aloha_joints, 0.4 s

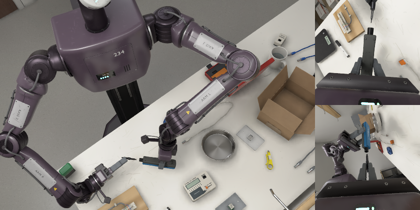R joints 38 47 -75 77 -59 65 -78, 343 -89 909, -31 95 1, -26 -7 -96, 6. L joints 92 36 -125 117 -36 -19 -133, 396 52 884, 19 -31 -93, -89 35 -30, 33. Torso joints 800. Base. Camera 805 15 2151, -46 8 -88, 33 94 -9
[1.606, 0.628, -2.190, 2.047, -0.636, -0.336, -2.314, 0.30, 0.662, 0.823, -1.315, 1.336, -1.024, 1.141, -1.353, 0.05, 0.800, 0.000, 0.000, 0.000]

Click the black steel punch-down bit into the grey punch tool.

[1.607, 0.629, -2.190, 2.048, -0.636, -0.335, -2.315, 0.01, 0.658, 0.817, -1.301, 1.342, -1.021, 1.123, -1.335, 0.00, 0.800, 0.000, 0.000, 0.000]
